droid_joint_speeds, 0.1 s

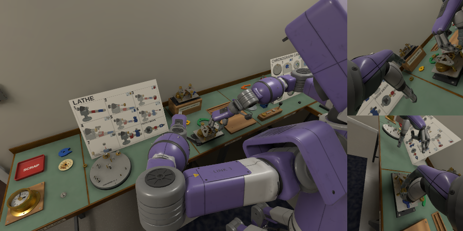R joints 107 28 -98 114 56 -53 41, 434 62 76, -1 -1 -100, 57 82 -1, 8, tips 14 36 124, 24 60 125, 6 58 124, -11 42 56. L joints -28 100 26 123 -6 -10 88, 493 247 120, 41 -20 -89, -75 48 -45, 96, tips 15 12 123, 24 -105 124, 6 -106 125, -10 -40 66. Torso joints 444. Base. Camera 0 539 713, 66 -34 -67, -45 -89 0

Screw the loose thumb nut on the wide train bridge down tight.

[-0.31, -0.44, 0.22, 0.15, -0.78, -1.64, 2.10, 1.00, 0.000, 0.000, 0.000, 0.000, 0.000, 0.000, 0.000, 0.000, 0.000, 0.000, 0.000, 0.000, -0.02, 0.00, 0.02, -0.01, -0.01, 0.01, 0.01, 0.00, 0.000, 0.000, 0.000, 0.000, 0.000, 0.000, 0.000, 0.000, 0.000, 0.000, 0.000, 0.000, 0.000, 0.000, 0.000, 0.00]
